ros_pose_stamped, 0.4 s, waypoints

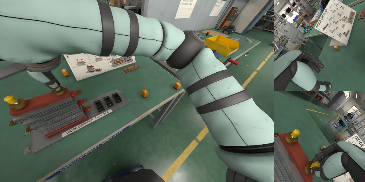R 465 125 193, 4 1 -100, 84 55 4, 5, tips 13 30 104, 21 48 105, 5 47 105. L 466 370 322, 0 0 -100, -98 20 0, 33, tips 12 -17 105, 20 -62 105, 5 -62 106. Base. Camera 234 -25 398, 60 -26 -76, -29 -95 9
right_pose: {position: {x: 0.4653, y: 0.1255, z: 0.1926}, orientation: {x: 0.476, y: 0.879, z: 0.015, w: 0.016}}
right_gripper: {position: 0.0049}
right_thumb: {thumb_x: 0.0125, thumb_y: 0.0300, thumb_z: 0.1040}
right_index: {index_x: 0.0209, index_y: 0.0481, index_z: 0.1054}
right_middle: {middle_x: 0.0049, middle_y: 0.0468, middle_z: 0.1053}
left_pose: {position: {x: 0.4664, y: 0.3704, z: 0.3223}, orientation: {x: 0.631, y: -0.776, z: 0.001, w: 0.002}}
left_gripper: {position: 0.0327}
left_thumb: {thumb_x: 0.0124, thumb_y: -0.0167, thumb_z: 0.1048}
left_index: {index_x: 0.0196, index_y: -0.0619, index_z: 0.1054}
left_middle: {middle_x: 0.0053, middle_y: -0.0621, middle_z: 0.1057}
base: {forward: 0.0000, left: 0.0000, turn_left: 0.000}

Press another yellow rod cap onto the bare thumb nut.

right_pose: {position: {x: 0.4649, y: 0.1257, z: 0.1957}, orientation: {x: 0.476, y: 0.879, z: 0.014, w: 0.016}}
right_gripper: {position: 0.0064}
right_thumb: {thumb_x: 0.0127, thumb_y: 0.0286, thumb_z: 0.1041}
right_index: {index_x: 0.0207, index_y: 0.0493, index_z: 0.1055}
right_middle: {middle_x: 0.0050, middle_y: 0.0481, middle_z: 0.1054}
left_pose: {position: {x: 0.4972, y: 0.3545, z: 0.2994}, orientation: {x: 0.651, y: -0.759, z: 0.001, w: 0.003}}
left_gripper: {position: 0.0446}
left_thumb: {thumb_x: 0.0124, thumb_y: -0.0107, thumb_z: 0.1048}
left_index: {index_x: 0.0196, index_y: -0.0679, index_z: 0.1054}
left_middle: {middle_x: 0.0053, middle_y: -0.0681, middle_z: 0.1057}
base: {forward: 0.0001, left: 0.0000, turn_left: 0.000}
